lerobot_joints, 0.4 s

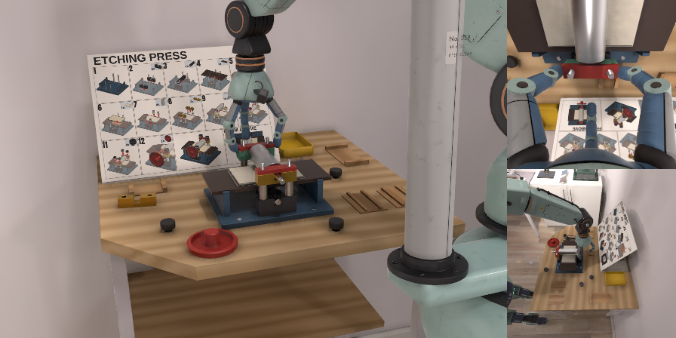R joints -24 41 82 -2 52 -33, 527 236 107, 0 0 -100, 53 85 0, 82, tips 0 -54 147, 43 25 147, -38 22 146. Torso joints 308. Base. Camera -558 561 482, 89 -27 -36, -30 -95 -2
{"j1.pos": -23.7, "j2.pos": 40.6, "j3.pos": 82.3, "j4.pos": -2.3, "j5.pos": 52.1, "j6.pos": -32.8, "grip.pos": 58, "thumb_x.pos": 0.0, "thumb_y.pos": -53.7, "thumb_z.pos": 147.0, "index_x.pos": 42.8, "index_y.pos": 25.0, "index_z.pos": 146.8, "middle_x.pos": -38.3, "middle_y.pos": 22.3, "middle_z.pos": 146.4, "t1.pos": 307.6, "forward.pos": 0.0, "left.pos": 0.0, "turn_left.pos": 0.0}

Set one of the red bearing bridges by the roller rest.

{"j1.pos": -23.7, "j2.pos": 40.7, "j3.pos": 82.3, "j4.pos": -2.3, "j5.pos": 52.2, "j6.pos": -32.9, "grip.pos": 30, "thumb_x.pos": 0.0, "thumb_y.pos": -36.1, "thumb_z.pos": 144.7, "index_x.pos": 22.2, "index_y.pos": 12.5, "index_z.pos": 142.3, "middle_x.pos": -21.4, "middle_y.pos": 12.9, "middle_z.pos": 143.0, "t1.pos": 307.6, "forward.pos": -0.2, "left.pos": -0.1, "turn_left.pos": 0.0}
